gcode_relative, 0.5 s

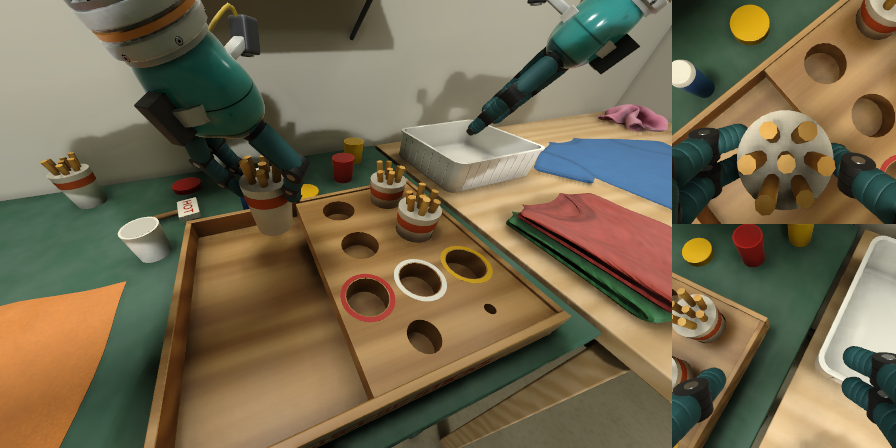R 460 -370 168, 46 26 -85, 50 -87 0, 79, tips 0 -49 146, 12 48 147, -12 48 147. L 439 -34 130, 30 -27 -92, -69 -73 -1, 49, tips 0 35 145, 12 -31 146, -12 -31 146. Base. Head -20 40. Camera 188 -29 271, 72 -26 -64, -34 -94 0

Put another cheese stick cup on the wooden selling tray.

T1 G91 G1 X0.0 Y0.0 Z0.0 A0.0 B0.0 C0.0 S79.7
T2 G91 G1 X-30.7 Y-75.3 Z-13.1 A0.3 B0.0 C-7.0 S33.9
